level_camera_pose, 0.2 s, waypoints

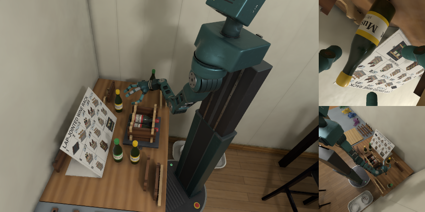R -117 895 962, -80 42 -43, 49 4 -87, 94, tips 0 -56 153, 48 28 153, -48 28 152. Base. Camera 1026, 7 71 70, 100 -10 0
R471724491420542457549504413094t500500500i500500500m500500500 B500500500

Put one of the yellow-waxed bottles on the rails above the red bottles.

R468727491417538459544500410095t500499500i499499500 B501500500
